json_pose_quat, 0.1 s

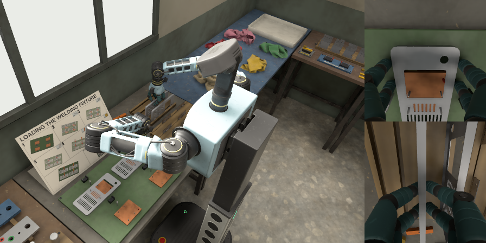R 522 -248 66, 0 0 -100, -100 -2 0, 0, tips 19 -5 131, 19 6 131, -19 6 131, -19 -6 130. L 372 57 8, 0 3 -100, -100 -1 0, 93, tips 19 54 132, 19 -55 132, -19 -54 132, -19 54 132. Base. Camera -224 728 1139, 35 -62 -70, -81 -58 10
{"right": {"position": [0.522, -0.248, 0.066], "rotation": [0.000, 0.714, -0.700, 0.000], "gripper": 0.000, "thumb": [0.019, -0.005, 0.131], "index": [0.019, 0.006, 0.131], "middle": [-0.019, 0.006, 0.131], "ring": [-0.019, -0.006, 0.130]}, "left": {"position": [0.372, 0.057, 0.008], "rotation": [0.008, -0.711, 0.703, 0.010], "gripper": 0.093, "thumb": [0.019, 0.054, 0.132], "index": [0.019, -0.055, 0.132], "middle": [-0.019, -0.054, 0.132], "ring": [-0.019, 0.054, 0.132]}, "base": [0.000, 0.000, 0.000]}

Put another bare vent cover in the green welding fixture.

{"right": {"position": [0.523, -0.248, 0.097], "rotation": [0.000, 0.713, -0.701, 0.000], "thumb": [0.019, 0.010, 0.123], "index": [0.019, -0.018, 0.116], "middle": [-0.019, -0.018, 0.116], "ring": [-0.019, 0.014, 0.118]}, "left": {"position": [0.373, 0.057, 0.026], "rotation": [0.007, -0.711, 0.703, 0.013], "gripper": 0.106, "thumb": [0.019, 0.060, 0.132], "index": [0.019, -0.063, 0.131], "middle": [-0.019, -0.059, 0.132], "ring": [-0.019, 0.059, 0.132]}}
